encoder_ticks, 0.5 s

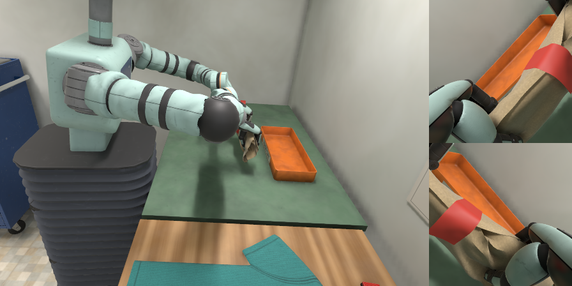R joints 87 48 -83 113 72 -94 124, 514 -83 903, 4 1 -100, 100 -6 4, 0, tips 13 27 103, 19 40 104, 4 36 104. L joints 68 42 -59 111 68 -105 106, 523 69 905, 4 0 -100, -100 5 -4, 12, tips 14 -14 104, 18 -40 105, 6 -38 105. Torso joints 223. Base. Camera 279 -857 1357, 13 86 -49, 99 -11 6
3040,2594,1106,3337,2868,976,3457,0,13,27,103,19,40,104,4,36,104,2821,2525,1377,3314,2817,857,3257,12,14,-14,104,18,-40,105,6,-38,105,223,0,0,2048

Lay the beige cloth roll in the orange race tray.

3041,2589,1106,3332,2869,975,3455,0,14,39,99,17,33,101,4,32,102,2819,2528,1379,3312,2818,862,3250,0,15,-35,100,16,-27,99,4,-33,102,223,0,0,2048
